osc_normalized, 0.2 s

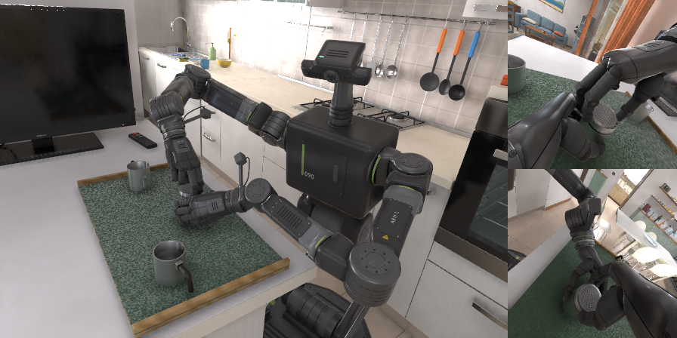R 428 -201 104, -4 0 -100, 27 96 -1, 51, tips 16 10 125, 24 76 125, 7 77 125, -10 43 56, -22 42 51. L 429 -205 57, -13 -87 -47, -99 15 0, 52, tips 14 -12 124, 21 -79 126, 5 -80 125, -13 -79 121, -27 -87 110. Base. Camera 895 447 561, -66 -60 -45, -69 72 6

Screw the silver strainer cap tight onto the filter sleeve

[0.004, -0.002, 0.002, 0.000, -0.001, -0.188, 0.24, 0.000, 0.000, 0.000, 0.000, 0.000, 0.000, 0.000, 0.000, 0.000, 0.000, 0.000, 0.000, 0.000, 0.000, 0.000, -0.002, 0.001, 0.001, 0.000, 0.000, 0.000, 0.22, 0.000, 0.000, 0.000, 0.000, 0.000, 0.000, 0.000, 0.000, 0.000, 0.000, 0.000, 0.000, 0.000, 0.000, 0.000, 0.000, 0.000, 0.000]
